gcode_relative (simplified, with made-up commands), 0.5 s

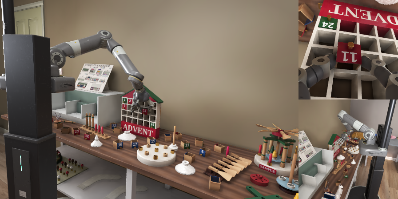R 435 -463 224, 57 -8 -82, 12 99 -1, 38, tips 0 -32 176, 30 94 176, 0 29 178, -30 95 176. Base. Camera -847 -867 517, 95 28 -16, 29 -96 5

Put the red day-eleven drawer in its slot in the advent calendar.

G91 G1 X0.0 Y0.0 Z0.0 A0.0 B0.0 C0.0 S54.8
M100 (thumb) 0.0 -13.3 0.9
M100 (index) 0.0 15.5 -8.6
M100 (middle) 0.0 17.2 1.8
M100 (ring) 0.0 15.3 -8.7
